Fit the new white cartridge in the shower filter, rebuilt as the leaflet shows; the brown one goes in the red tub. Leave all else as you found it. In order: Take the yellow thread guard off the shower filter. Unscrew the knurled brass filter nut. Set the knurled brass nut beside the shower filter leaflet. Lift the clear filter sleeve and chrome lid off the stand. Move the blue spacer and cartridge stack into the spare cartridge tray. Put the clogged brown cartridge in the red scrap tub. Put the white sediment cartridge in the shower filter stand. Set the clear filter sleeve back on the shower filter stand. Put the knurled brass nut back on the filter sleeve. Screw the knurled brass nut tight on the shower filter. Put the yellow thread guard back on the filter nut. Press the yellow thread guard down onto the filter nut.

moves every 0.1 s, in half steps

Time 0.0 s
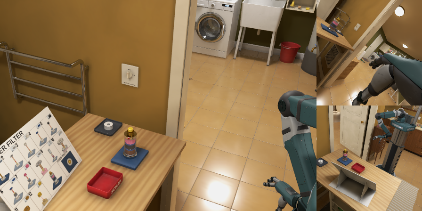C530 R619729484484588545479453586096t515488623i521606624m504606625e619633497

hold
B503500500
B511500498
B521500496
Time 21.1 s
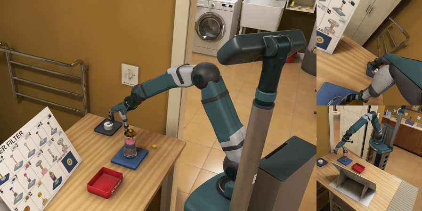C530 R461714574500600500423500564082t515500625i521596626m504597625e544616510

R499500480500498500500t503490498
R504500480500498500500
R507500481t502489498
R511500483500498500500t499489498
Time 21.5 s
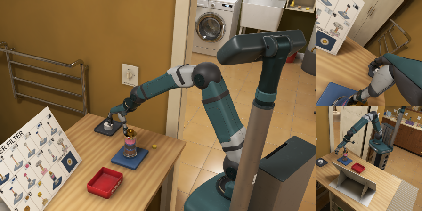C530 R461714571500600500422500563085t520497624i521596626m504597625e545615508

R512500486t496491498
R513500488t494494498
R514498491t493496499
R517498494t493498499
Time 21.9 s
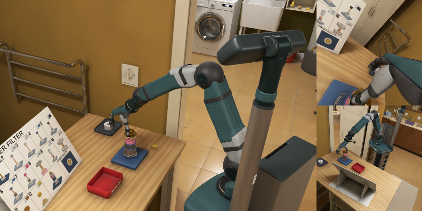C530 R464714568500600500422500563090t520492623i521596626m504597625e547614507

R519498497500502500500t492500500
R517500500t492502500
R517500505500502500500t492503500
R516500509500502500500t493505500
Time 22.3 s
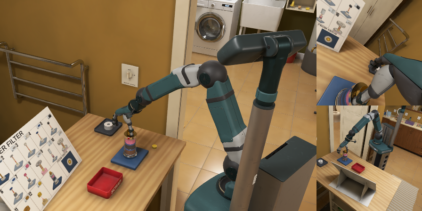C530 R468714568500600500423500564091t516490623i521596626m504597625e549613506

R513498512500502500500t493507500
R509498514500502500500t494507501
R508498518500502500500t495508501
R504498521500502500500t496508501
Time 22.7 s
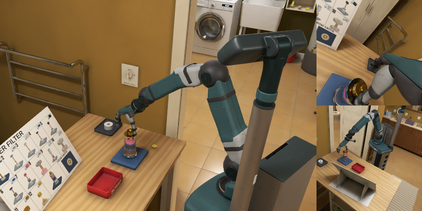C530 R470714571500600500425500566090t512492623i521596626m504597625e550613506

R501498520500502500500t499509501
R497498518500502500500t501509502
R495500517500502500500t503509502
R493500519t504508502
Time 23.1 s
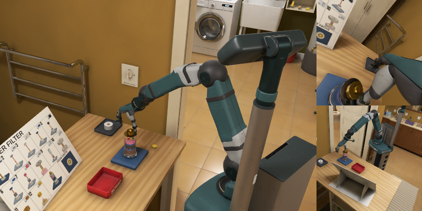C530 R470714574500600500426501567085t509496624i521596626m504597625e549613508

R489500517t506508502
R486498514t507506501
R486498509t508505501
R484500507t508502501
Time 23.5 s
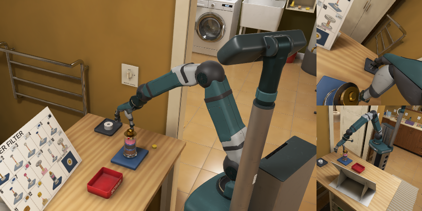C530 R468714577501600500426501567079t511502625i521596626m504597625e547615510

R483500504t507500500
R483500500500498500500t507498500
R484500496t506496500
R486500492502498501500t506495500
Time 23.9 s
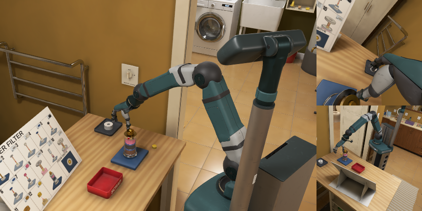C530 R464714577501600500425501566079t516503625i521596626m504597625e545616511

R488500491500498500500t504494499
R494498493500498500500t502494499
Rt501494499
Rt500494499
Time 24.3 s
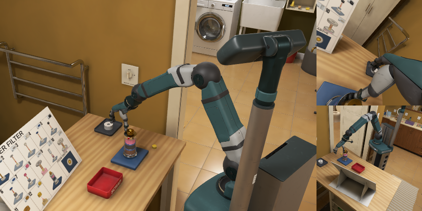C530 R462714576500600500424500565081t518501625i521596626m504597625e545616510

Rt499493499
R501500498
R499500493t498492499
R495500485500498500500
R497498481500496500500t499492498
R499498480t499491498
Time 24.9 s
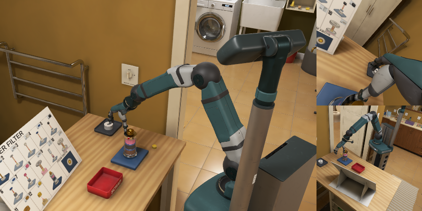C530 R461714573500600500423500564081t515500625i521596626m504597625e544616509

R503500482500498500500
R507500481t500489498
R512500481t500488497
R513500484500498500500t497488497
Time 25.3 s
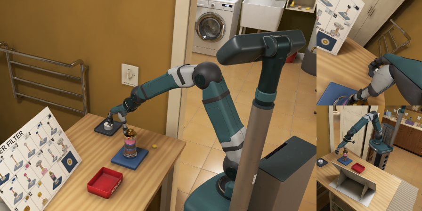C530 R462714570500600500422500563083t519498625i521596626m504597625e546615508

R516500487t495490497
R517500490t493492498
R517500494498500499500
R516498498t492498499
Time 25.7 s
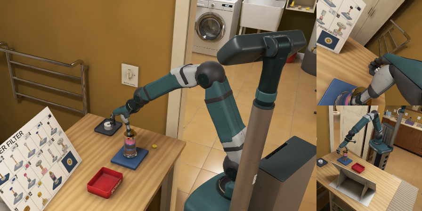C530 R464714568500600500422500563091t519490623i521596626m504597625e548614506

R517498500500502500500t492501499
R516498504500502500500t493504500
R514498508500502500500t495506501
R513500512500502500500t496508501
